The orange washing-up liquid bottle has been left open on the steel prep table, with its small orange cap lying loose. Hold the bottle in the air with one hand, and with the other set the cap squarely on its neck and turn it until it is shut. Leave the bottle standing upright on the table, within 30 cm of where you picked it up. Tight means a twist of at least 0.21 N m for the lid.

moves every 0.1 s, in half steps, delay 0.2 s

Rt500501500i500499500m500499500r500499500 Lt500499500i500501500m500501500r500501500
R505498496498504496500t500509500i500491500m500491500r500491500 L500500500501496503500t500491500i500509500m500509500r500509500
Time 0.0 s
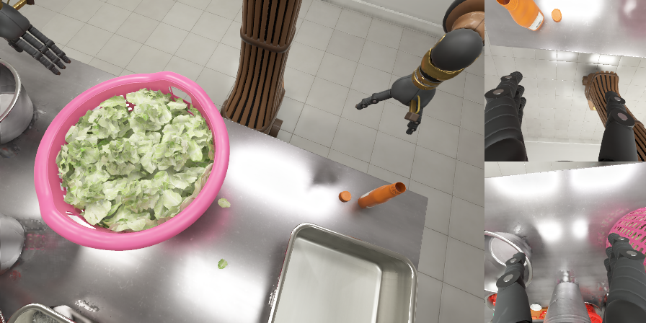C569 R359637383500600500592500461126t500425645i523574647m500574647r477574647e408600449 L608646345500600500408500539126t500576645i523426647m500426647r477426647e655567413

R510494487495508492500t500512500i500488500m500488500r500488500 L501502498501492505500t500488500i500512500m500512500r500512500
R522488476490518485500t500511499i500489499m500489499r500489499 L502504497504482509500t500489500i500511500m500511500r500511500
R540480461485530475500t500508499i500490499m500490499r500490499 L501506494506472513500t500491500i500511500m500511500r500511500
R554464449482542464500t500507500i500496500m500496500r500496500 L501508491509464520500t500493500i500511500m500511500r500511500
R569450441484550453500t500506500i500495500m500495500r500495500 L501508491512456523500t500494500i500511500m500511500r500511500
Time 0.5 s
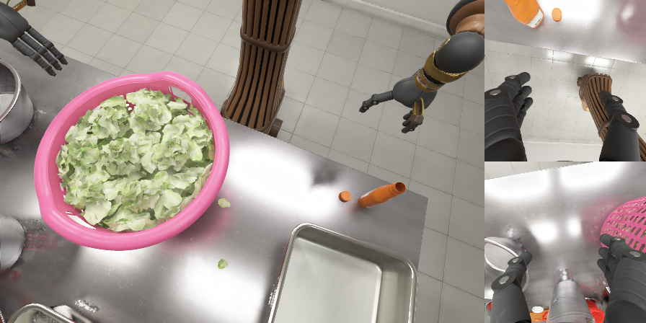C569 R363635379508599494587490452106t500437645i523560647m500560647r477560647e408599449 L608646344495600502405494530107t500564645i523439647m500439647r477439647e655566413

R580442438489552444500t500505500i500499500m500499500r500499500 L500506493512452523500t500494500i500510500m500510500r500510500
R586438440493552442500t500502501i500494500m500494500r500494500 L498502492512454523500t500493499i500504500m500504500r500504500
R589440442499548441500t500500499i500497500m500497500r500497500 L496500491514454523500t500492499i500504500m500504500r500504500
R592444441502544438500t500502499i500498500m500498500 L494500491516454524500t500496500i500500499m500500499r500500499
R596448439503540437500t500508500i500495500m500495500r500495500 L492498493516456524500t500496501i500505500m500505500r500505500
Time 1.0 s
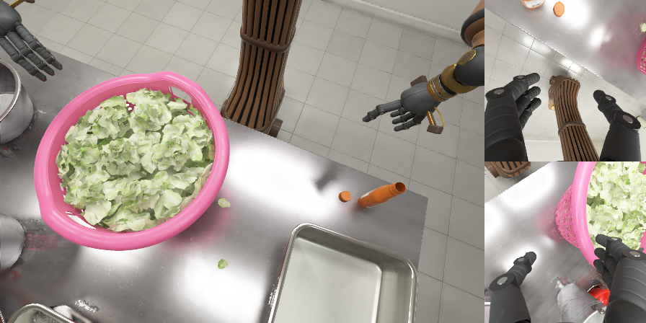C569 R384621362544585472542453423093t500443646i523554647m500554647r477554647e408594445 L607648342472596506405473487085t500555645i523452647m500452647r477452647e656564413

R598456438505538438500t500518500i500491500m500491500r500491500 L494496491517456522500t500498500i500501500m500501500r500501500
R601464437508536437500t500501500i500501500m500501500r500501500 L493496489517456522500t500495500i500503500m500503500r500503500
R602470436509534435500 L491494488516456524500t500486499i500506500m500506500r500506500
R603474434510534434500 L491492488519456523500t500497500i500501500m500501500r500501500
R602476433511532432500 L491492488520456524500t500501499i500498500m500498500r500498500
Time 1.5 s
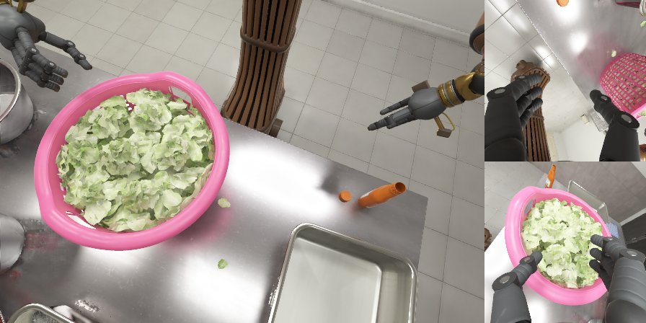C569 R411608344572553455482451415080t500452645i523549647m500549647r477549647e414597441 L604647339450586504427460445076t500549645i523455647m500455647r477455647e656566414

R596480439510530434500 L490492485519456526500i500496500m500496500r500496500
R587480445509528440500 L494492482520456524500
R572484455508522449500t500499500 L493492481522456525500t500501500
R554486465506516459500 L493492481521456527500
R538488476504512470500 L494492480523456528500
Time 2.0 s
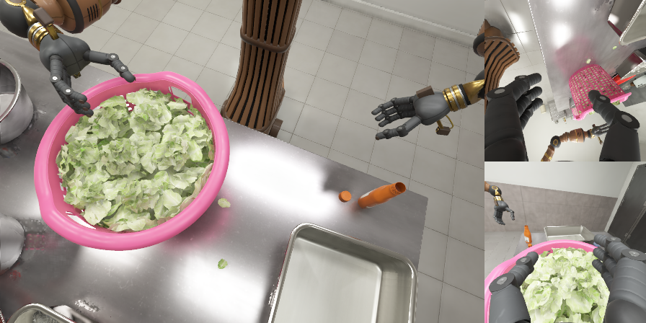C569 R437601327577513437439484422089t500446645i523553647m500553647r477553647e428608439 L602645334432573494467462414075t500547645i523455647m500455647r477455647e656566415

R525492485503508480500 L495492478526454527500
R511496493501506491500 L494492475526452530500
R504498498499502497500 L497496475528452531500
L499498474529450534500
L500500469530448535500
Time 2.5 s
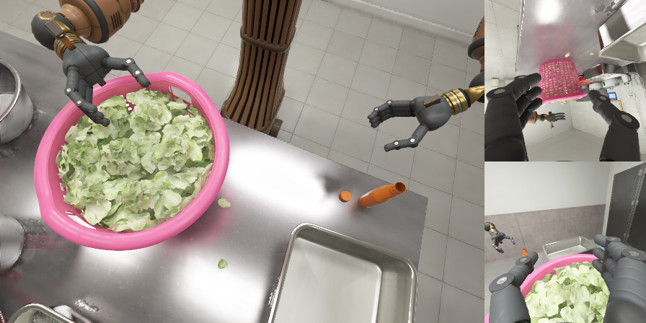C569 R444599322572500431431500428089t500446645i523553647m500553647r477553647e437613439 L600642328421556476516482403076t500548645i523454647m500454647r477454647e656570417

L502506471534446537500
L503508469534444540500
L504512467536442541500
L504516467537442543500
L504518467536442545500
